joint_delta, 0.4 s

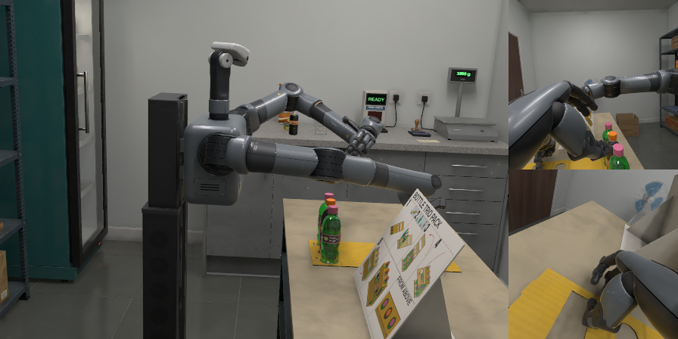R joints 86 30 -93 44 -111 88 -55, 703 -190 14, 15 0 -99, 3 -100 0, 12, tips 17 27 107, 26 66 109, 6 44 75, -13 40 67. L joints 100 74 -111 99 16 67 104, 470 50 285, -53 -56 -63, -25 82 -52, 56, tips 16 -10 123, 27 -83 125, 6 -83 125, -13 -40 66. Torso joints 614. Base. Camera 251 -1788 663, -4 97 -24, 100 6 4

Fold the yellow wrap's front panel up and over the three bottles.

Rt500500500i500500500m500500500r500500500 L463490498497581430559501t500500501i501500500m500500500r500500500 B500500500
